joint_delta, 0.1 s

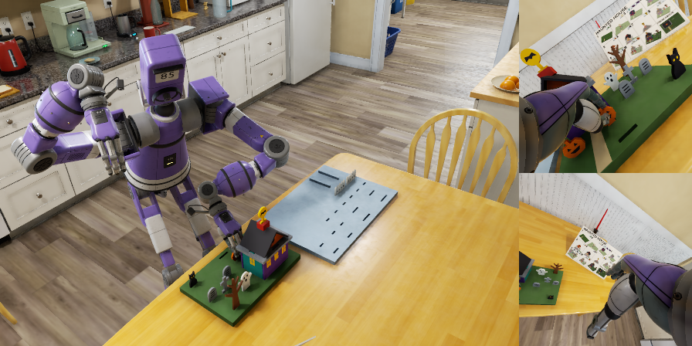R joints 152 60 -65 106 -89 115 -128, 419 -275 497, 0 0 -100, 99 -15 0, 96, tips 15 -12 123, 21 106 124, 4 106 125, -13 107 122. L joints 98 24 -106 119 7 -94 106, 484 9 43, 32 2 -95, -95 -3 -32, 0, tips 18 -55 118, 20 -72 127, 5 -67 126, -10 -40 66. Torso joints 403. Base. Camera 1500 -505 1111, -71 44 -55, 56 83 -5

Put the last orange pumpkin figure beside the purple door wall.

L494499497493493505502500t499495497i500503500m500504499r500500499 B500500500
